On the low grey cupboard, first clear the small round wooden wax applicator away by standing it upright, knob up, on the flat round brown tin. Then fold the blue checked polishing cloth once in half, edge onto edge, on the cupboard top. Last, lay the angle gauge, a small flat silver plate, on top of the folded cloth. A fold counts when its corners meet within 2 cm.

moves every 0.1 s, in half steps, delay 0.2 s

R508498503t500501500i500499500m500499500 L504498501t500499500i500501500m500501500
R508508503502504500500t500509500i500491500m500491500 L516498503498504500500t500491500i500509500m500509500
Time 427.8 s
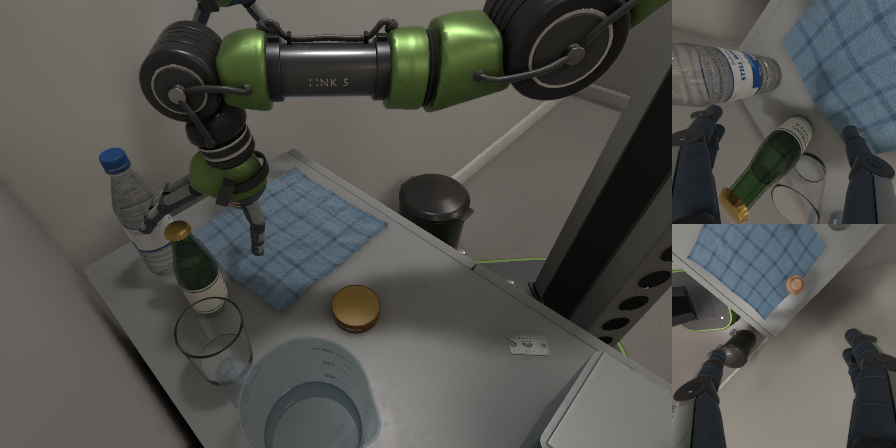C547 R460572408500600500400500496126t500425646i512574647m488574647e520486433 L452604345452588498588548504126t500575645i512426647m488426647e550541349

R508524503504510503500t500512500i500488500m500488500 L535496508494512499500t500488500i500512500m500512500
R508546503507524505500t500511500i500489500m500489500 L550496515487526496500t500489500i500511500m500511500
R510566504510540510500t500510499i500490499m500490499e523594508 L553494523477544490500t500489500i500511500m500511500
R509574508514556513500t500511500i500489500m500489500e529600511 L546492530470558487500t500489500i500511500m500511500
R508574513516566515500t500511500i500489500m500489500e534604516 L532492538466568484500t500489500i500511500m500511500
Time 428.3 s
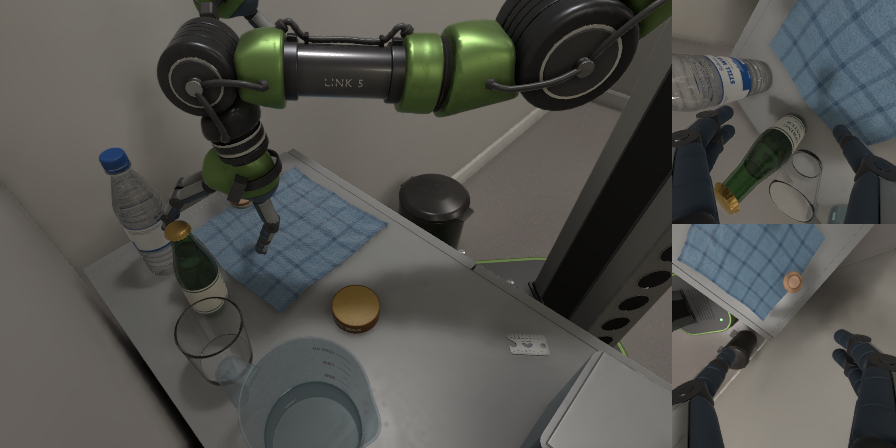C547 R460579407498600504400498507104t500439646i512560647m488560647e522496433 L458603347454589499588546490105t500562646i512440647m488440647e555546351

R507566521515572517500t500512500i500488500m500488500e537608520 L519490542467572482500t500489500i500511500m500511500
R505556529515574517500t500511500i500489500m500489500e546606526 L511490544469576481500t500489500i500511500m500511500
R508546536515578519500t500511500i500489500m500489500e550604529 L502488547471576481500t500489500i500511500m500511500
R511538540515580521500t500511500i500488500m500488500 L496488548471578481500t500489500i500511500m500511500
R515530543513582520500t500501500i500499500m500499500 L491488551473578481500t500493500i500506500m500506500
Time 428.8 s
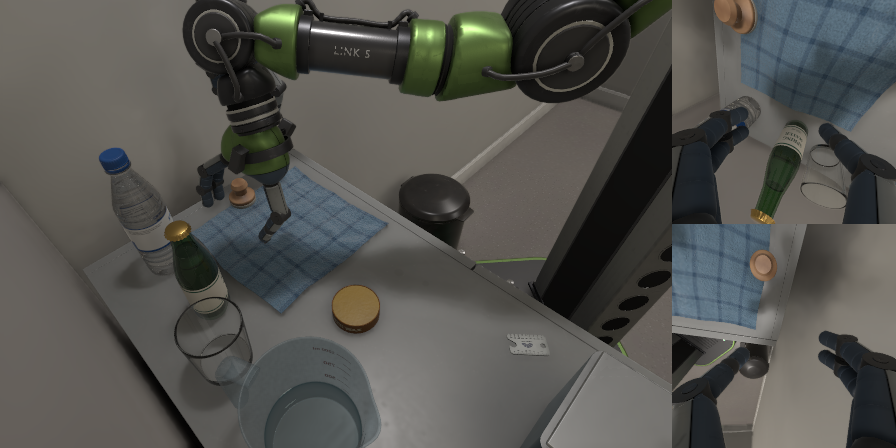C547 R460593412493598518417484554070t500456646i512543647m488543647e531519437 L462602355464593499573527438071t500545646i512456647m488456647e556546358

R519524546508584522500t500510498i500492499m500492499 L489488553475578480500t500491499i500507499m500507499
R523518546507586521500t500504500i500496500m500496500 L486488557479578480500t500497500i500504500m500504500
R528516547503588521500t500505500i500495500m500495500 L484488558481580481500t500492498i500507499m500507499
R535510542499590520500t500509499i500493499m500493499 L482488558483580481500t500482495i500515497m500515497
R542504540493590519500t500519495i500486497m500486497 L482488560485582481500t500495499i500504499m500504499
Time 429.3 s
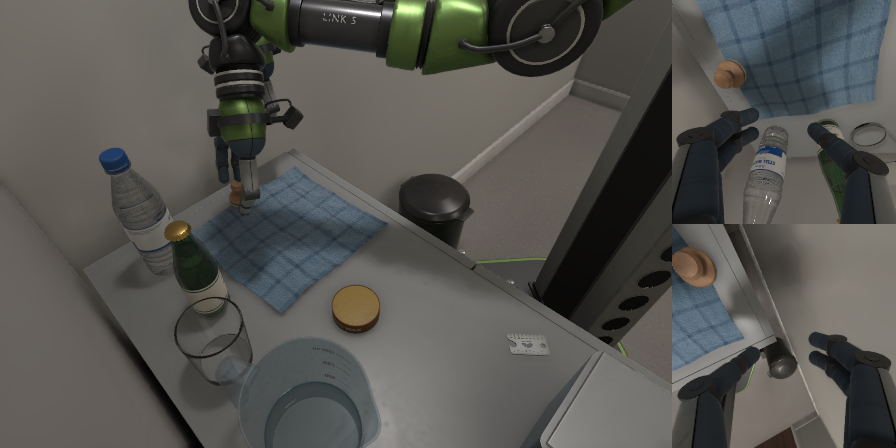C547 R464599422494595530472470591051t500465645i512534647m488534647e545539444 L459600367479598499524504403048t500532645i512467646m488467646e552542365

R547498532487590518500t500499500i500501500m500501500 L482488560489582482500t500505502i500497501m500497501
R554494527483590517500i500504501m500504501 L481488562491582482500
R560488518477586514500 L481488562492580485500
R563482511472580511500 L482488560494578485500
R562478504470570509500 L485490554496570487500t500501500
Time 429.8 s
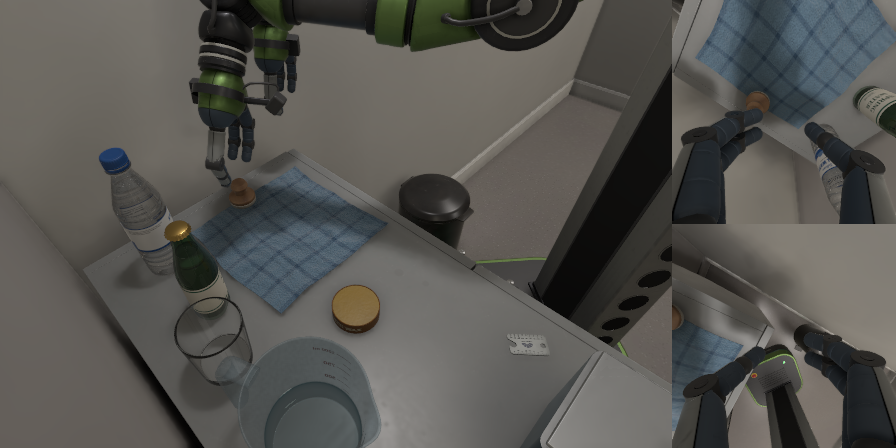C547 R473598428499597523531478593047t500467645i512532646m488532646e563553451 L456598379491600500471497404048t500533646i512468647m488468647e549538371

R559478498470560507500 L488492549498562489500
R550480494475546504500 L492494537499548492500
R540482493479534503500 L495496528499536494500
R527486494486522502500 L497496518501524496500
hold
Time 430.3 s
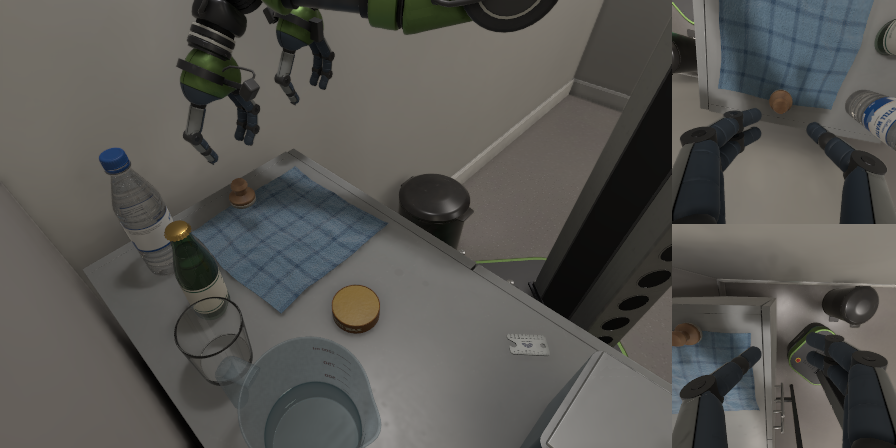C547 R485594427500600503567498574050t500466645i512532647m488532647e578560456 L453597389499600500434499425050t500534646i512467647m488467647e547535374

hold
hold
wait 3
R504498499 L504498499
L506496499
hold
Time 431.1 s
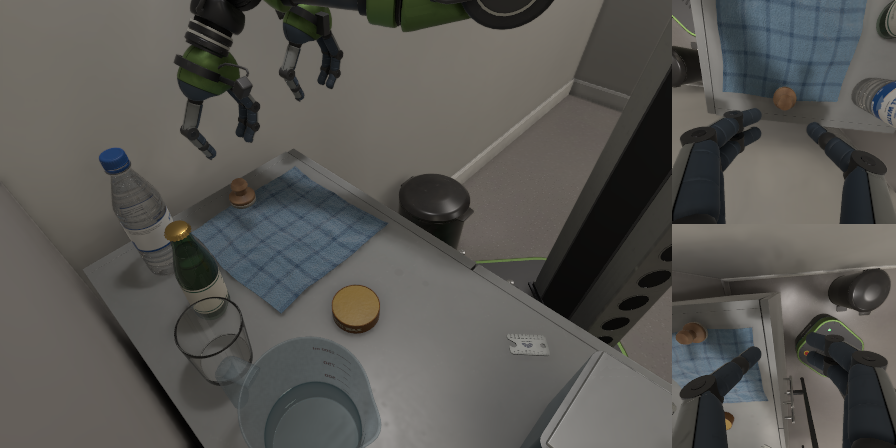C547 R486594427500600500570500571050t500466645i512532647m488532647e581561456 L452596390500600500430500429050t500534646i512467647m488467647e547535375

hold
hold
hold
R502504498 L502504498
R502516498e494516499 L502518498e496512501
R502536498e496534499 L502536498e496530501
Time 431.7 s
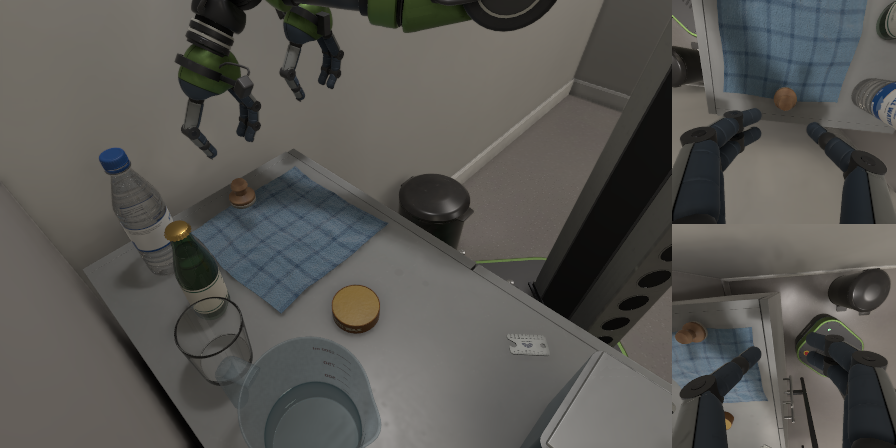C547 R486594427500600500570500571050t500466645i512532647m488532647e581561456 L453596390500600500430500429050t500534646i512467647m488467647e547535374

R502554500e496550499 L502554498e496546501
R502562500e496554499 L502562498e496550501
R502560500e496554499 L502558498e496550501
R502550500e494552499 L502550498e496550501
R502532498e492546499 L504532499e496544501
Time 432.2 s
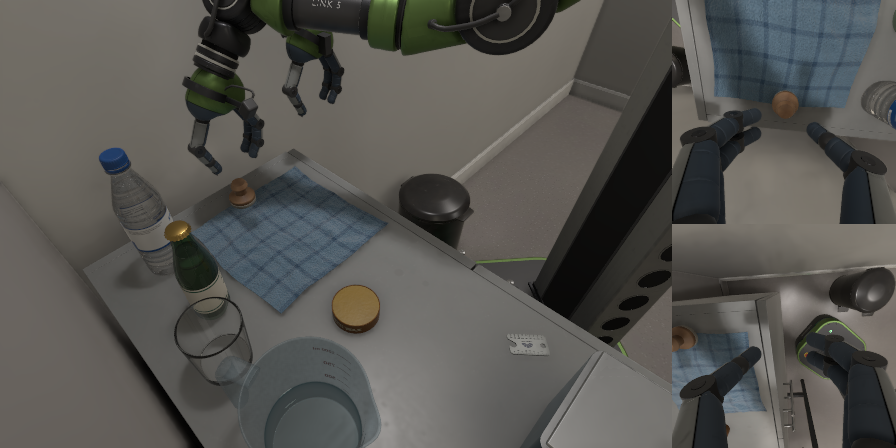C547 R486604427500600500570500571050t500466645i512532647m488532647e581570457 L453607390500600500430500429050t500534646i512467647m488467647e547544375

hold
hold
hold
hold
hold
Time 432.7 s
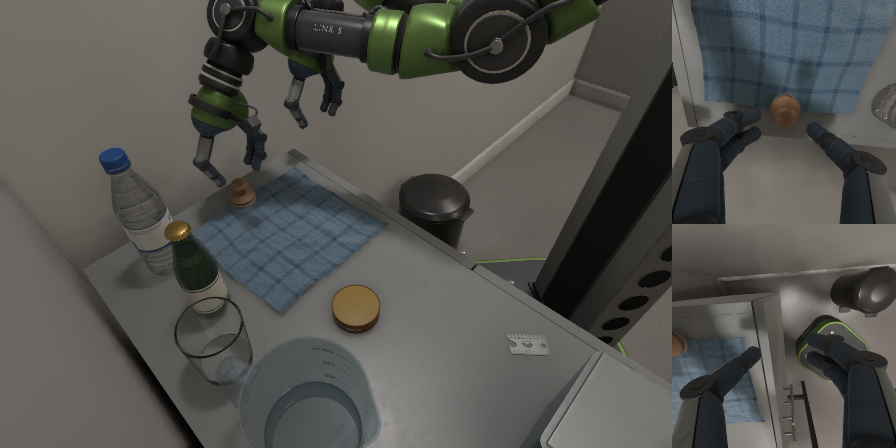C547 R486608427500600500570500571050t500466645i512532647m488532647e581576456 L453611390500600500430500429050t500534646i512467647m488467647e547550374

R502500500 L500512500t500494500i500505500m500505500
L498524500
L496536497t500494500i500505500m500505500
L496540497t500494500i500505500m500505500
L496536497t500494500i500505500m500505500
L498530498t500494500i500505500m500505500
